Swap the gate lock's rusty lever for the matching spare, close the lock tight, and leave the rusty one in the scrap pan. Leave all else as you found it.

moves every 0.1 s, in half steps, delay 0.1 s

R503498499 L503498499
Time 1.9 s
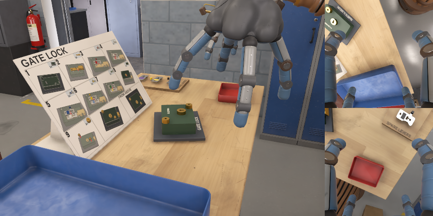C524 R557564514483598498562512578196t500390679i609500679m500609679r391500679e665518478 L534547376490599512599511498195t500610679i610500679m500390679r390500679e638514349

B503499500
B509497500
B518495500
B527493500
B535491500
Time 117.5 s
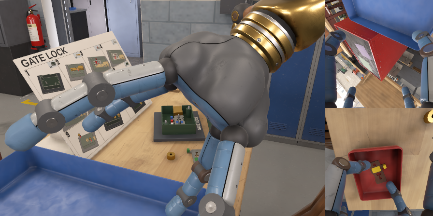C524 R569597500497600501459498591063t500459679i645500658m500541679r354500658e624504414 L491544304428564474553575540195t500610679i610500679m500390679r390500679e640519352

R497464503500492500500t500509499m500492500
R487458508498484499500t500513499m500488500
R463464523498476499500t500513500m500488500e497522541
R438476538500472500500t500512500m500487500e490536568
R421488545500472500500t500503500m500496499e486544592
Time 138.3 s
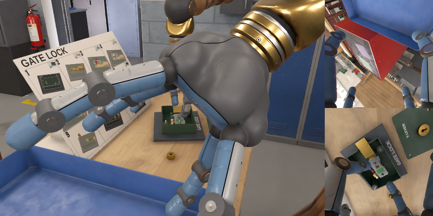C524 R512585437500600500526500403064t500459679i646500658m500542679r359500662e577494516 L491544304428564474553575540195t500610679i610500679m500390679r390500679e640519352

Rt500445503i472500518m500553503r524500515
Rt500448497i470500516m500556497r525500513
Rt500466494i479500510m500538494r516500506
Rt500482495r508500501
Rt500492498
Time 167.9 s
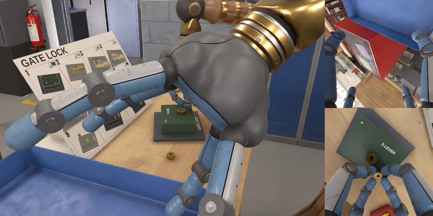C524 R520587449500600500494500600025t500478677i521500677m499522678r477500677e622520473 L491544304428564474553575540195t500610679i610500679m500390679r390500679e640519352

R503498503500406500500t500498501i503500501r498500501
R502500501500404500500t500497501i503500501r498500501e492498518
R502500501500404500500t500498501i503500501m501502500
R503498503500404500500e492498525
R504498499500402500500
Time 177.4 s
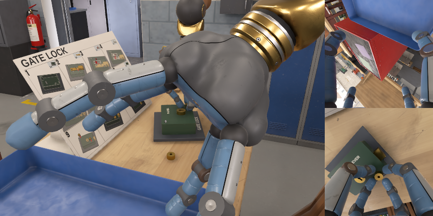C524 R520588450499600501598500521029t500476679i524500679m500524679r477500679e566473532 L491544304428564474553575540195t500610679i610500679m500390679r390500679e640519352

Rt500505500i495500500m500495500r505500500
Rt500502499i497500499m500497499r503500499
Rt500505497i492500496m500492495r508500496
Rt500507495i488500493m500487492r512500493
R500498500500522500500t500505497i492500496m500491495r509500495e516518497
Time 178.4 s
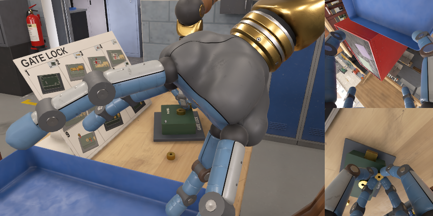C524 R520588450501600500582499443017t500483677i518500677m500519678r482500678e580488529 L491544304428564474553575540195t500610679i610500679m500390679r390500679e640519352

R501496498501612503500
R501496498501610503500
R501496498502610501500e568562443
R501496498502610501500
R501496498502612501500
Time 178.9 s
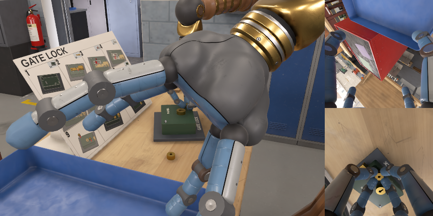C524 R520588450501600500489500401017t500483677i519500677m501519678r482500677e600505516 L491544304428564474553575540195t500610679i610500679m500390679r390500679e640519352

R501496498502612501500
R501496498501610503500
R501496498501610503500
R501496498502610501500m498489494r511500494
R500496500502610501500
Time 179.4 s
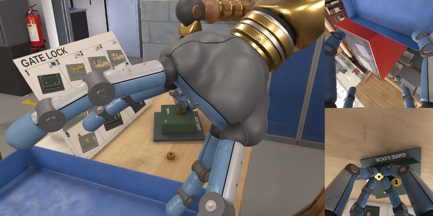C524 R520588450501600499407500462017t500482677i518499677m501518677r482499677e615517492 L491544304428564474553575540195t500610679i610500679m500390679r390500679e640519352

R500496500504610501500
R500496500504606501500
R500496500502600501500
R500496500501598503500
R500496500501596503500
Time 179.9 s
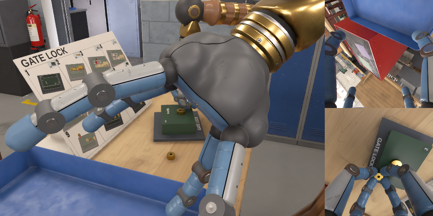C524 R520588450501600499419501558017t500482677i518499677m500518677r482499677e621519474 L491544304428564474553575540195t500610679i610500679m500390679r390500679e640519352

R500496500502596501500
R500496500502596501500
R500496500499596502500
R500496500499594502500
R500496500502592501500
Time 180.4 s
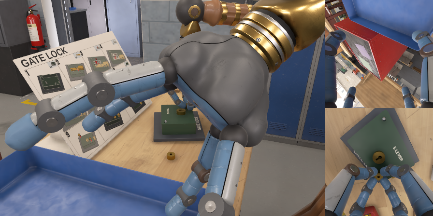C524 R520588450500600500497500600017t500482677i517500677m500518677r481499678e622520472 L491544304428564474553575540195t500610679i610500679m500390679r390500679e640519352

R500496500502592501500
R500496500499590502500
R502496501499560502500
R502496501500522500500
R500496500500504500500r513498493
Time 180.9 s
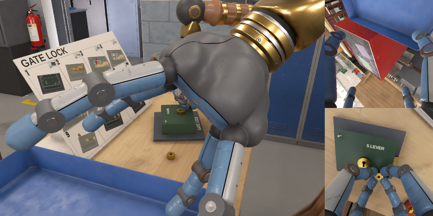C524 R520588450500600500556500583017t500482677i518500677m500518677r481501678e622519472 L491544304428564474553575540195t500610679i610500679m500390679r390500679e640519352

hold
hold
Rt500506497i491501495m499490495r511497494
R500494500t500503499i496501498m499496498r505499498
R500492500t500499500i501500500m500501500r499500500
R502490501499492502500r499501500
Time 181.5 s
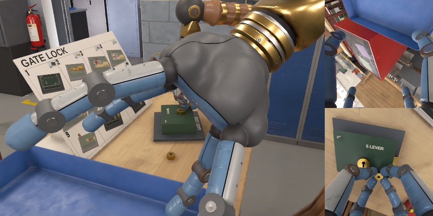C524 R520588450500600500556500583019t500482678i518500677m499520678r480500678e622519472 L491544304428564474553575540195t500610679i610500679m500390679r390500679e640519352

R502490501499460502500t500498500i502500500m501501500r499501500
R503494499500426500500t500497500i503500500m500502499r499500499e494500513
R502496501500410500500t500497500i504500500m500503499r497500499
R503498503500406500500m500502500
R504500501500406500500t500498501i503500501m500503501r497500501
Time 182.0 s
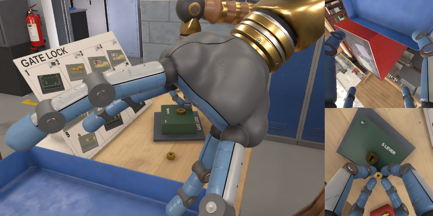C524 R520587449500600500494500600025t500478677i522500677m500522677r477500677e622520473 L491544304428564474553575540195t500610679i610500679m500390679r390500679e640519352

R502500501500406500500t500497501i503500501r498500501e492500516
R502498501500404500500t500497501i503500501m500502501r498500501
R503498503500404500500i502500501m500502501e493498521
R504498501500404500500
R503500503500402500500
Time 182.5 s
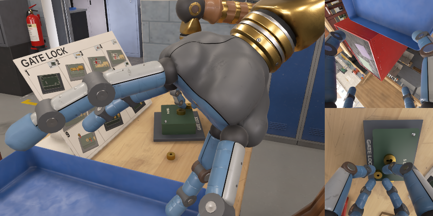C524 R520586450500600500417500556031t500475679i525500679m500525679r475500678e621519475 L491544304428564474553575540195t500610679i610500679m500390679r390500679e640519352

R504500499500400500500e485496539
R504498501500398500500
R503498503500394500500
R503498503499390497500
R503500503499390497500e449472601
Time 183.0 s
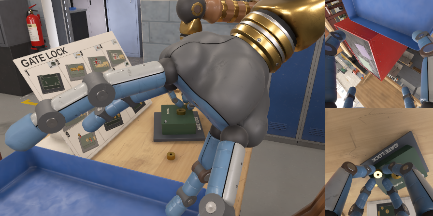C524 R520587449500600501409500459031t500475679i525500679m500525679r475500678e615517491 L491544304428564474553575540195t500610679i610500679m500390679r390500679e640519352

R502500501498390499500
R502498501498390499500
R502496501498388499500
R500496500498388499500
R501496498498390499500
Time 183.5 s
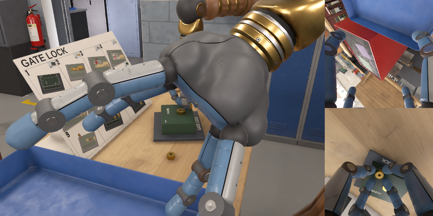C524 R520587450500600501492501400031t500475679i525500679m500525679r475500679e600505516 L491544304428564474553575540195t500610679i610500679m500390679r390500679e640519352

R501498498498390499500
R501498498498388499500
R501496498499388497500
R501496498499390497500
R499500497498390499500
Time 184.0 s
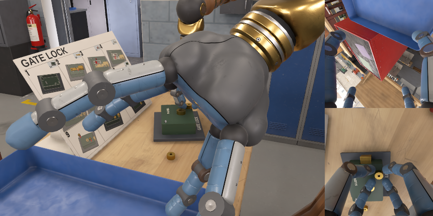C524 R520587450500600502584501445031t500475679i525500679m500525679r475500679e580488529 L491544304428564474553575540195t500610679i610500679m500390679r390500679e640519352

R499502497496390499500i499500500m500499500
R501502498498390499500
R501502498498410499500t500505500i496500500m500495500r504500500
R501500498498454499500i495500500m500495500
Rt500504500i495500500m500495500r504500500
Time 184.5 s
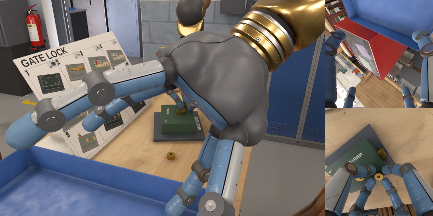C524 R520588450500600501597500526024t500479679i522500679m500522679r477500679e566473532 L491544304428564474553575540195t500610679i610500679m500390679r390500679e640519352

Rt500503500i496500500m500496500r504500500
Rt500503498i495500497m500494496r505500497
R501500498t500507496i490500494m500488493r511500494
hold
hold
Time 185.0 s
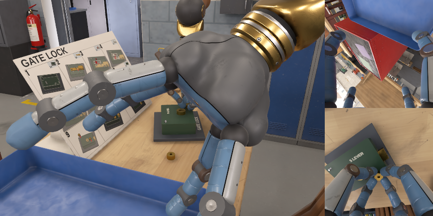C524 R520588450500600500597500526018t500482677i518500677m501519678r481500678e566474532 L491544304428564474553575540195t500610679i610500679m500390679r390500679e640519352

R501496498500522500500e516518497
R501496498500566500500t500507496i490500494m499487493r512500494
R501498498499600502500t500508496i488500493m498486492r513500493
R503498499501612503500t500508495i487500492m498484491r514499492
R501496498502614501500
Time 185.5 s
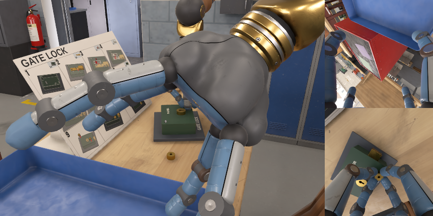C524 R520588450500600500592500462017t500482677i517500677m501519678r481500677e578485530 L491544304428564474553575540195t500610679i610500679m500390679r390500679e640519352

R501496498500612500500
R501496498500612500500i487501493m498485492
R498496499502614501500i487502493m495486492
R498496499502614501500e567564440
R500496500501612503500
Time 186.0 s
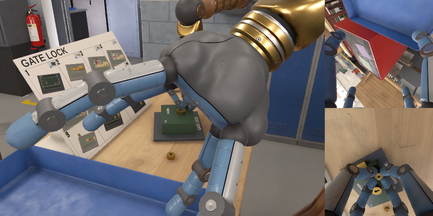C524 R521588450501600499511499401017t500482677i518499677m502518677r482500677e597503519 L491544304428564474553575540195t500610679i610500679m500390679r390500679e640519352

R500496500502612501500
R498496499502614501500
R498496499504614501500
R500496500504612501500
R500496500502612501500
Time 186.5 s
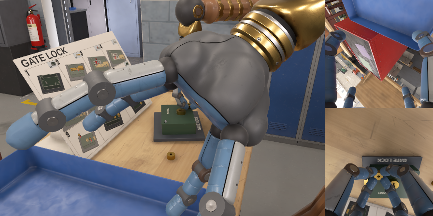C524 R520588449501600499418500442017t500481677i518499677m501517677r481499677e613515497 L491544304428564474553575540195t500610679i610500679m500390679r390500679e640519352

R499496502502614501500
R499496502502612501500
R502496501504608501500t500510495i487504493m496488494r513499493e521508437
R502496501504604501500
R502496501501600503500
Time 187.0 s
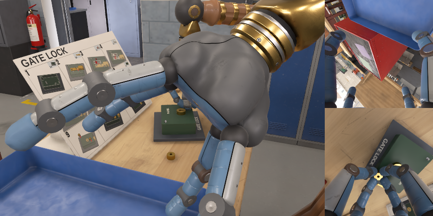C524 R520588449501600500409501541017t500481677i517499677m500517677r481501677e620519477 L491544304428564474553575540195t500610679i610500679m500390679r390500679e640519352

R502498501501598503500
R502498501502598501500
R502498501500596500500m495488493r514494492
R503498503500596500500i489507494m493487493r514491492
R504498501500596500500i490507494m491488493r514488492
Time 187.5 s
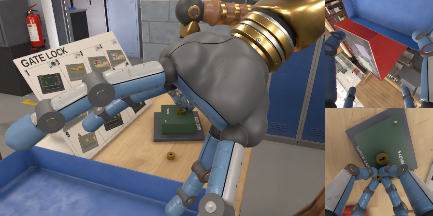C524 R520588450500600500478500598015t500482677i516498676m503517677r481505677e622520473 L491544304428564474553575540195t500610679i610500679m500390679r390500679e640519352

R504498501500594500500
R504498499499592502500m490489494r514487492
R503498499500590500500
R503498497500562500500
R503498497500524500500t501511494i492501495r515489491
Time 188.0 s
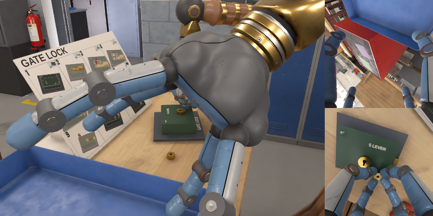C524 R520588450500600500554500584016t500482677i516502676m502517677r480500678e622520472 L491544304428564474553575540195t500610679i610500679m500390679r390500679e640519352

Rr516493490
Rt500510494i491501495r515497491
Rt500508495i492501496m496489494r513498493
Rt500503498i496500498m499495497r505499497
R503498499t500499500i500500499m501500500r499500500
R503494499t500499500i501500500m500501500r499499500
R503492499t500498500i502500500m499501500r498499500
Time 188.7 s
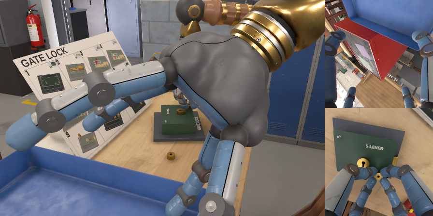C524 R520588450500600500556500583019t500481677i518501676m499519678r480498677e622520472 L491544304428564474553575540195t500610679i610500679m500390679r390500679e640519352

R503494499500484500500t500498500i502500500m499502499r498499500
R502496501500464500500t500497500i502500500m500502499
R502498501500454500500e496500511
R501502503499452502500i502500501m501502501r500501501
R501506503500452500500t500499501i503499502m501503501r499502501
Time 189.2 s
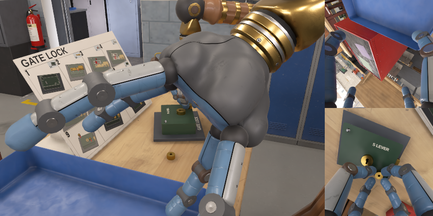C524 R520587449500600500532500595025t500478677i520501676m499522677r478497677e622520472 L491544304428564474553575540195t500610679i610500679m500390679r390500679e640519352

R504506499500452500500i503499502m501501501r499503501
R504502501500468500500t500502502i498499502m501497501r503502501
Rt500504501r504501501
Rt500504500i496500500m500496500r505500500
Rt500505498i493500497m500493497r507500497
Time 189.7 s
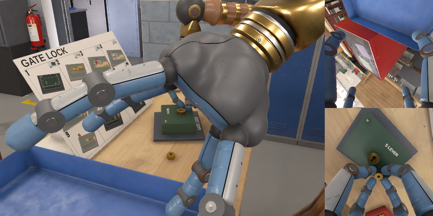C524 R520588449500600500504500600022t500480679i520500679m500521679r479500679e622520473 L491544304428564474553575540195t500610679i610500679m500390679r390500679e640519352

Rt500507495i488500493m500488493r512500493
Rt500506496i490500494m500489494
R502498501500524500500t500506497
R502498501500556500500i491500495m500490495r511501494
R502498501499570502500i489501494m499489494r512500493
